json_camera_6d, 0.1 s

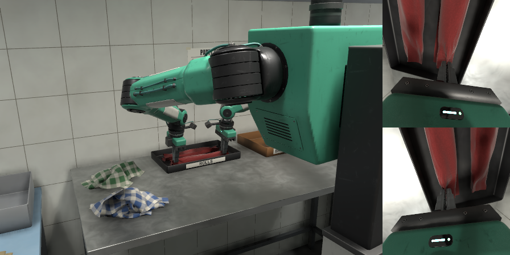R 156 111 1554, -5 91 40, -44 -38 81, 4. L -71 142 1449, -4 91 42, 43 40 -81, 3. Base. Camera 567, -3 -96 -27
{"right": {"position": [0.156, 0.111, 1.554], "rotation": [-0.896, 0.139, -0.421, -0.441, -0.381, 0.813], "gripper": 0.004}, "left": {"position": [-0.071, 0.142, 1.449], "rotation": [0.900, -0.146, 0.412, 0.435, 0.395, -0.809], "gripper": 0.003}, "base": [0.000, 0.000, 0.000]}

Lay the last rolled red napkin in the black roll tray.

{"right": {"position": [0.158, 0.117, 1.553], "rotation": [-0.896, 0.139, -0.421, -0.441, -0.381, 0.813], "gripper": 0.005}, "left": {"position": [-0.068, 0.151, 1.448], "rotation": [0.900, -0.147, 0.411, 0.434, 0.396, -0.809], "gripper": 0.004}, "base": [0.000, 0.000, 0.000]}
